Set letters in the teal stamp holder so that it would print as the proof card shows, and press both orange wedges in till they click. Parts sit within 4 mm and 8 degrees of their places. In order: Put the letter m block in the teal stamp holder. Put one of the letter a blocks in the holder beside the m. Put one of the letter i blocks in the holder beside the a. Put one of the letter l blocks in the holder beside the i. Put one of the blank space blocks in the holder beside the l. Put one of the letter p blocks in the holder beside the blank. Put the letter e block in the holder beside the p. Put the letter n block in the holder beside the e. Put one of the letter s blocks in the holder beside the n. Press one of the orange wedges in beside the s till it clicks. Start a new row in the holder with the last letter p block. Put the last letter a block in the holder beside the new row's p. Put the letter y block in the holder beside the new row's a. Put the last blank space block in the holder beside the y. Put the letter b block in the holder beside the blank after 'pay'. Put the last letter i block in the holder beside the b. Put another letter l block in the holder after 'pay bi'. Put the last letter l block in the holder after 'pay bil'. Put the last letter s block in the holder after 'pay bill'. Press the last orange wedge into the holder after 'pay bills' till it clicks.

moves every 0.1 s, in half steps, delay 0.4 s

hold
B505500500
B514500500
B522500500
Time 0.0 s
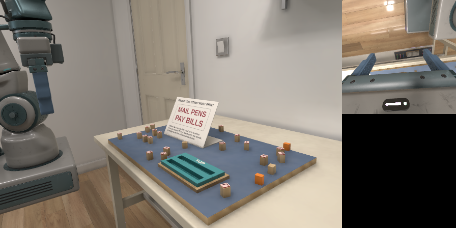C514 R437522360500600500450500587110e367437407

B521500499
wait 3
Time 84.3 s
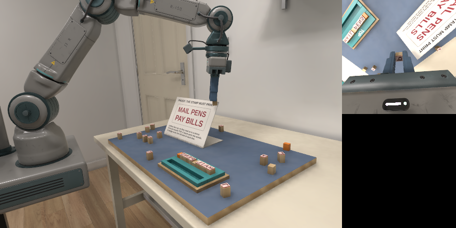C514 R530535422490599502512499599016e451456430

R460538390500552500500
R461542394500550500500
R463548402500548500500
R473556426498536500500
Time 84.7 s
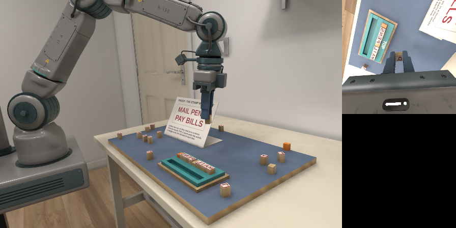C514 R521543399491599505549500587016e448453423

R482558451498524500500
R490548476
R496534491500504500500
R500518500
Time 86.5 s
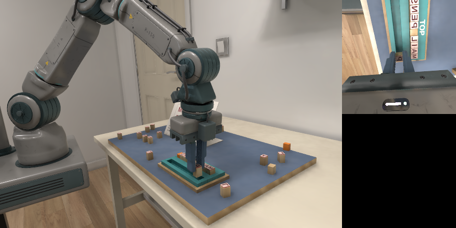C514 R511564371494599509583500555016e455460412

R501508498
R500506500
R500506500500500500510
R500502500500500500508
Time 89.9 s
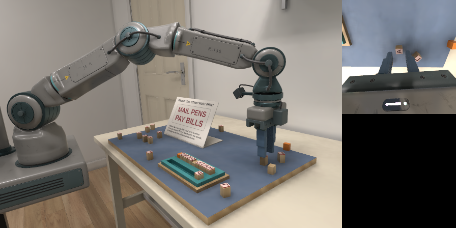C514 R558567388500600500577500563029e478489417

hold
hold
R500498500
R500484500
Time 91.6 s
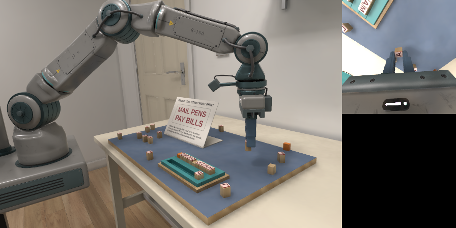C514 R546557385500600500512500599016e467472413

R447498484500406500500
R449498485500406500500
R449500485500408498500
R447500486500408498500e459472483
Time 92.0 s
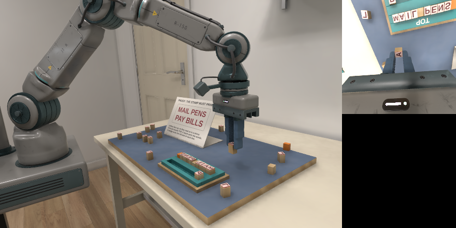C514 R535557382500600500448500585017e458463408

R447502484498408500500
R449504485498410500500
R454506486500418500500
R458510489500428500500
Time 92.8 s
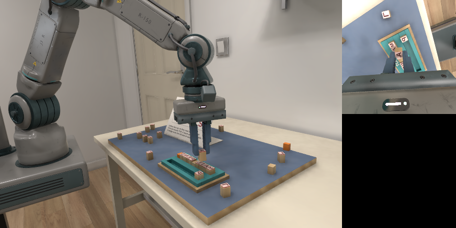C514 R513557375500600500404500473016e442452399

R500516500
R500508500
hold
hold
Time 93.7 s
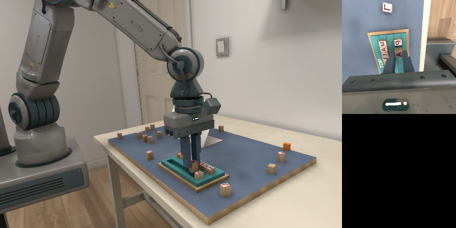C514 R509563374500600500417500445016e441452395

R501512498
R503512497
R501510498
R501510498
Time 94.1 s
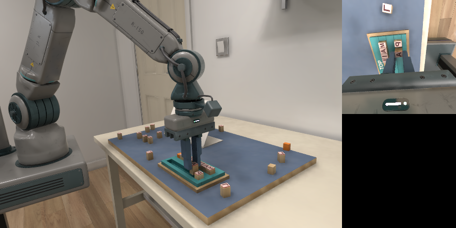C514 R509565374500600500417500445016e442453395

R501508498
R501506498500500500510
R500502500500500500508
hold
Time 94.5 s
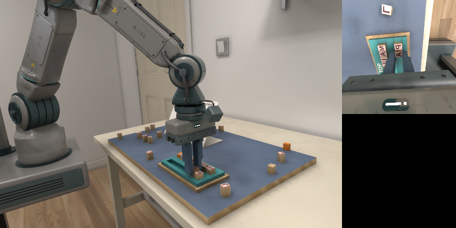C514 R509567373500600500417500445016e443454394

R500500500
hold
hold
hold
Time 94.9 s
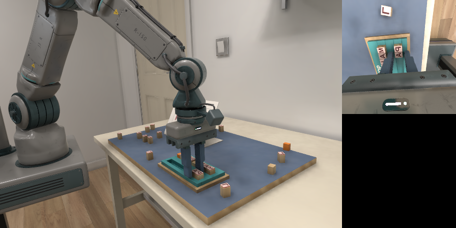C514 R509569373500600500417500445024e444455394

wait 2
R500482502
R503464503500502500505
R515450513500508500500
R532454530500520500500
R557466552500534500500
R578480570500548500500
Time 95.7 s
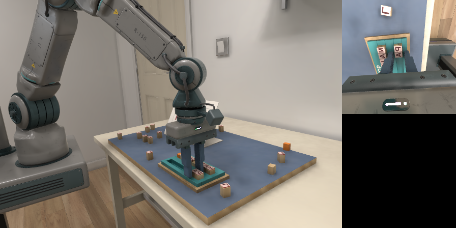C514 R509568373500600500417500445024e443455394

R590494580500554502500
R593500583500558502500
R593502583500558500500
R594502585500558500500
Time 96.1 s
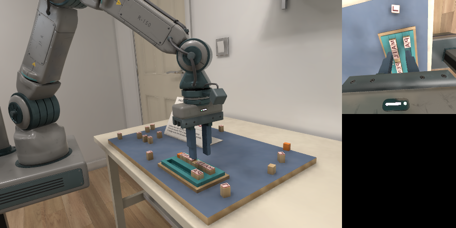C514 R516559379500600500410500457029e444453398

R594504585500558500500
R590504586500560500500
R581504592500562500500
R569502601500562500500
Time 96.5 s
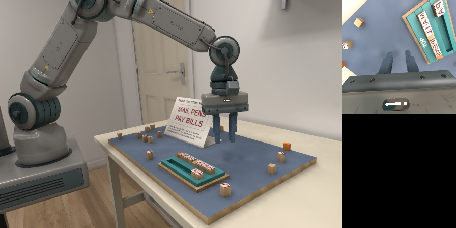C514 R535558395500600500400500496029e457461407

R547504612500562500500
R521504618500562498500
R491502619500558498500
R466502619502552500500
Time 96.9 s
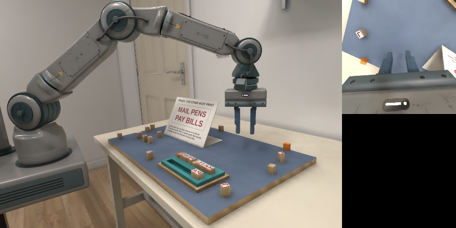C514 R554558413499600500407499538029e470475418

R448502613500546500500
R442506604500542500500
R445508589500534500500
R455512570500528502500
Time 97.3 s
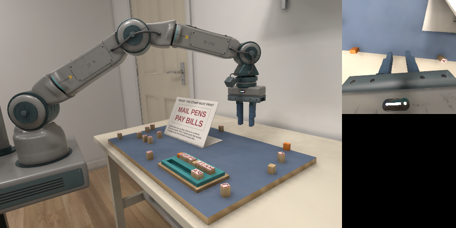C514 R559559437500600500432500573029e473482432

R470518548500518502500
R484522528500510500500
hold
R498506500
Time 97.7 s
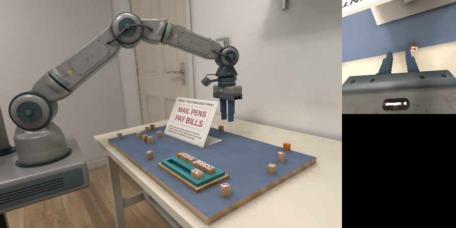C514 R548560459500600500457500590029e466474444

hold
hold
R502514500
R502528501500502500500
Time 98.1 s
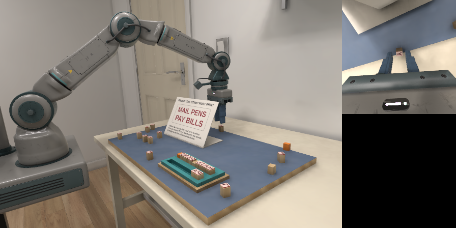C514 R544564466500600500465500594029e464474449

R500532502
R500522502
R500512500
R500506500500500500471
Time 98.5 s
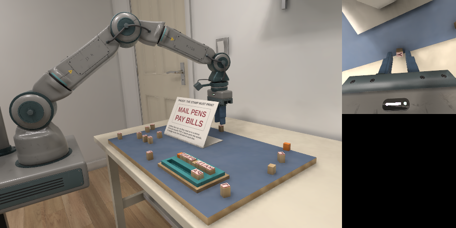C514 R544566466500600500465500594029e464474449

hold
hold
hold
R500498500
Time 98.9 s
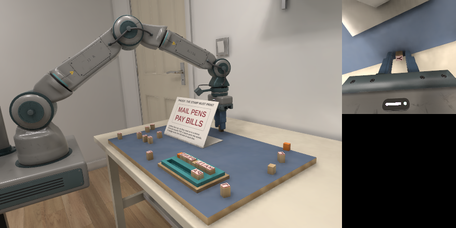C514 R544570466500600500466500594024e465476449

R500482500
R500464498
R504450489500502500500
R508446473500508500500
R519452442500518502500
R527466414500528502500
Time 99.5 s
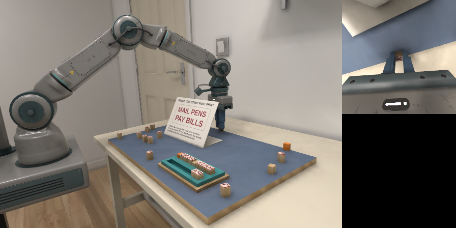C514 R544569466500600500466500594016e465476449

R530480392500534500500
R526490383500538500500
R509492379500542500500
R488496379500546500500e492480465
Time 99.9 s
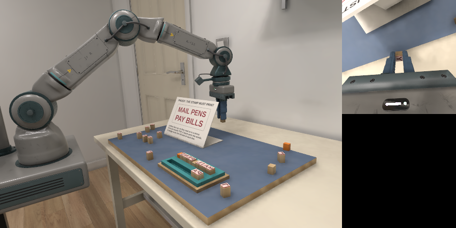C514 R546558460500600500472500596016e464472446

R463494385500548500500
R448492391500548500500
R433494397500548500500
R424496401498546500500
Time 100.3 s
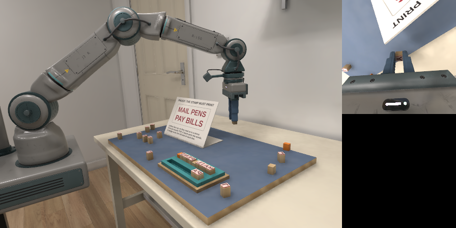C514 R551556437500600500499500600016e466472436

R419496406498546500500
R418496410500546502500
R417496408500546502500
R417498408500546500500
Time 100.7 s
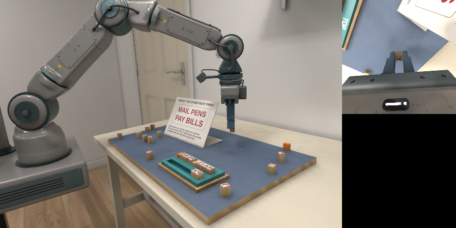C514 R541554414500600501533499594016e460464430

R420504414498544500500
R429512424499538502500
R448528442500528502500
R464538461500520500500
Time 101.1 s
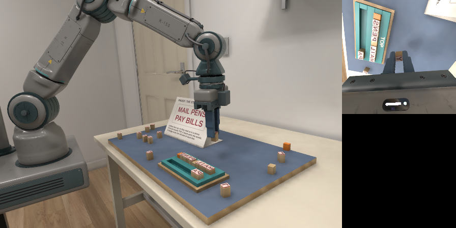C514 R524554395500600501562499579016e451455425

R481540480
R494530493
R500518500500500500500
R500508502
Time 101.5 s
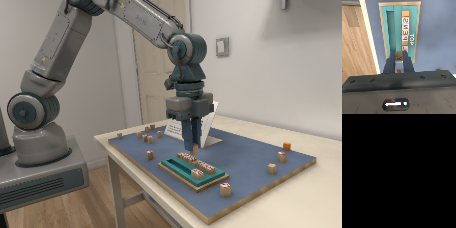C514 R509556379500600500581500559016e446452420

hold
hold
hold
R502502500
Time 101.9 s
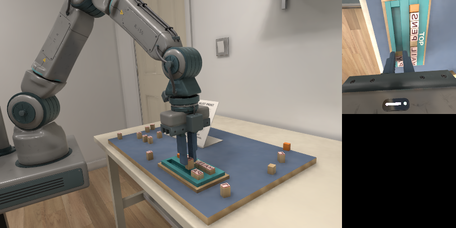C514 R507563377500600500583500555016e448453419

R503506497
R503510497
R501512498
R501512498
R501512498
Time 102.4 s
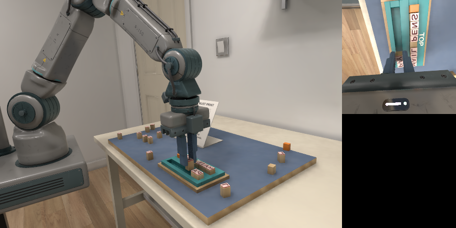C514 R507563377500600500583500555016e448453419

R501510496
R501510496
R501510498
R501508498
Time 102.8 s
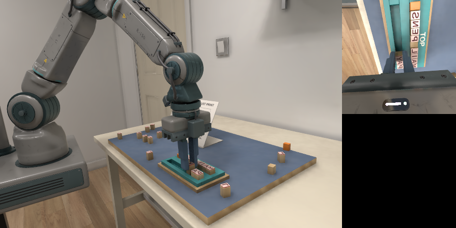C514 R507566376500600500583500555016e450454418

R500506500500500500510
R500502500500500500508
hold
hold
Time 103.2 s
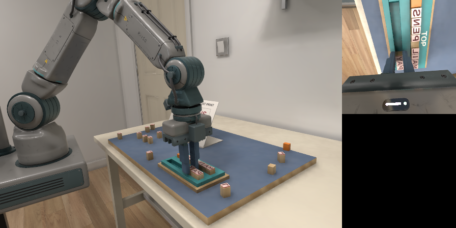C514 R508568375500600500583500555016e451456418

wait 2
R500484500
R502470501500500500505
R517464502500498500500
R537470502500496500500
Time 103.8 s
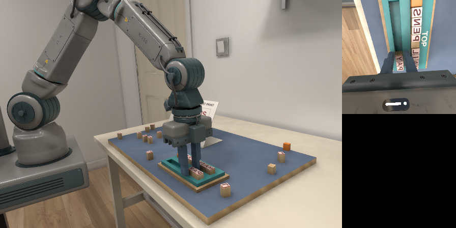C514 R508569375500600500583500555024e452456418

R570478502500492500500
R595488504500488500500
R612496507500484500500
R619500507500484500500
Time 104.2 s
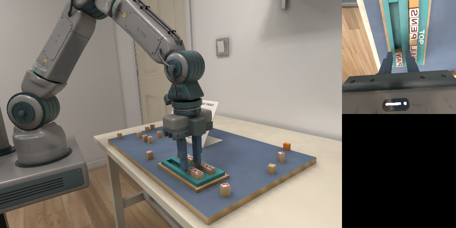C514 R509564376500600500583500556029e450455418

R617502508500486500500
R610506507500486500500
R596510506500488498500
R575512503501490498500
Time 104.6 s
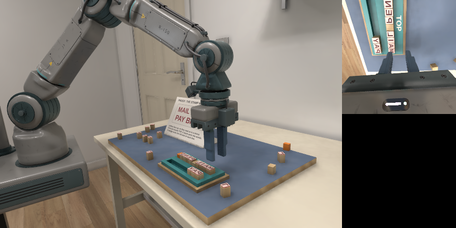C514 R527561376500600500578500562029e459463417

R550516503501494498500
R527520500
R510514500
hold
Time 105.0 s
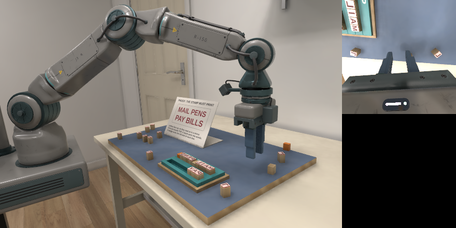C514 R549562378499600500572501570029e472480413

hold
hold
R500512502
R500522502
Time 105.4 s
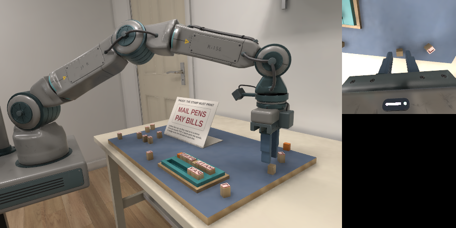C514 R556565378500600500570500571029e477488411

R500526500
R500518500500502500500
R500512500
R500506500500500500471
R500502500
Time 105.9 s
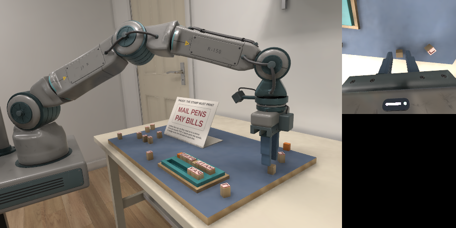C514 R557567378500600500570500571029e477489411

hold
hold
R500498500
R500484500
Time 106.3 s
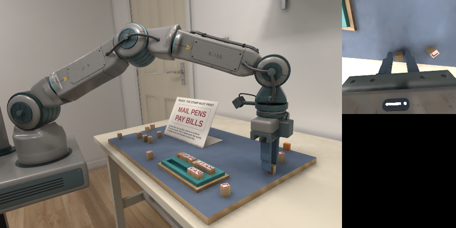C514 R557570378500600500571500571024e478490411

R498466500
R490450500
R478446501500502500500
R447456502500506500500
R418468503500510500500
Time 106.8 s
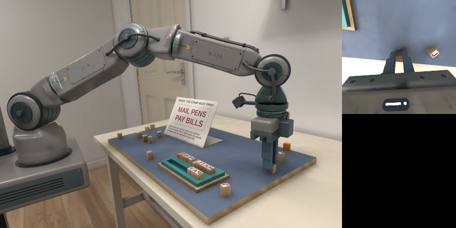C514 R557569378500600500570500571016e478490411

R394480502500512500500e436408535
R384490502499514502500
R378496504499514502500
R380498503500514502500
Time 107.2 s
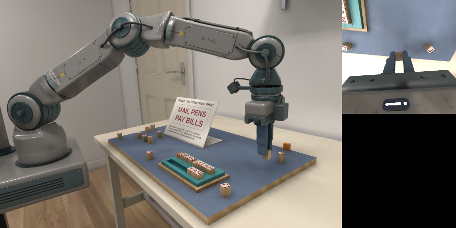C514 R552560378500600500572500570016e473480413

R387502502500512502500
R404508502500512502500
R427518503500508502500
R449524502500506502500
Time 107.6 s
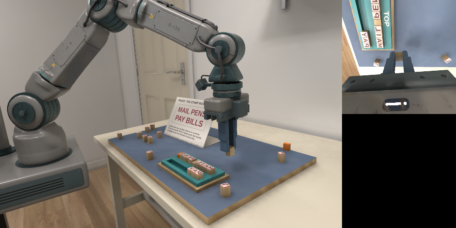C514 R528557379501600500578500563016e458462419

R473528500
R492524500
R500518500
hold
